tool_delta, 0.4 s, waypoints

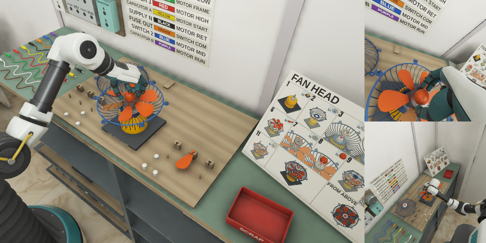R -157 568 659, -1 100 1, 90 0 43, 39, tips 15 20 124, 24 74 125, 6 74 125, -10 40 66, -22 40 58. Base. Camera 731, 1 72 69, 100 -1 0

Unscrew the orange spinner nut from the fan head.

R500500500499498594486t500508500i500492500m500492500r500500500l501499502 B500501500
